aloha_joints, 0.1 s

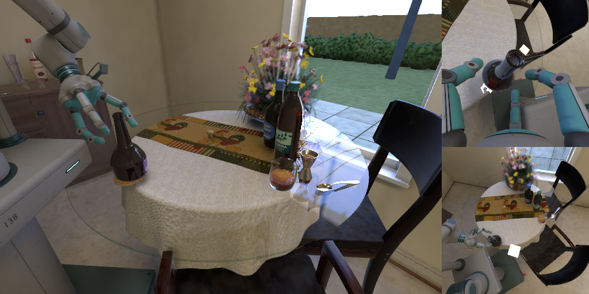R joints -78 -12 26 121 136 -70 45, 206 233 158, 58 -38 -72, -53 -85 1, 80, tips 0 -82 179, 29 17 179, -29 17 179. Camera 576 -339 430, -7 87 -48, 100 7 -2
[-1.362, -0.206, 0.454, 2.115, 2.381, -1.225, 0.781, 0.43, 0.000, -0.082, 0.179, 0.029, 0.017, 0.179, -0.029, 0.017, 0.179]

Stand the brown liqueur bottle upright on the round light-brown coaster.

[-1.414, -0.230, 0.408, 2.095, 2.429, -1.321, 0.747, 0.43, 0.000, -0.082, 0.179, 0.030, 0.017, 0.179, -0.029, 0.017, 0.179]
